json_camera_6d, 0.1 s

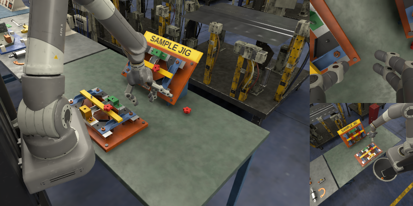R -53 -15 1143, 11 78 61, 97 -22 11, 50, tips 0 -38 176, 30 36 178, 0 35 178, -30 124 157. Base. Camera 812, 1 -80 -60
{"arm": {"position": [-0.053, -0.015, 1.143], "rotation": [-0.218, -0.584, 0.781, 0.970, -0.218, 0.108], "gripper": 0.050, "thumb": [0.000, -0.038, 0.176], "index": [0.030, 0.036, 0.178], "middle": [0.000, 0.035, 0.178], "ring": [-0.030, 0.124, 0.157]}, "base": [0.000, 0.000, 0.000]}

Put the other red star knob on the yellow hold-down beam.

{"arm": {"position": [0.004, -0.009, 1.155], "rotation": [-0.380, -0.559, 0.737, 0.919, -0.316, 0.235], "gripper": 0.050, "thumb": [0.000, -0.038, 0.176], "index": [0.030, 0.036, 0.178], "middle": [0.000, 0.036, 0.178], "ring": [-0.030, 0.124, 0.158]}, "base": [0.000, 0.000, 0.000]}
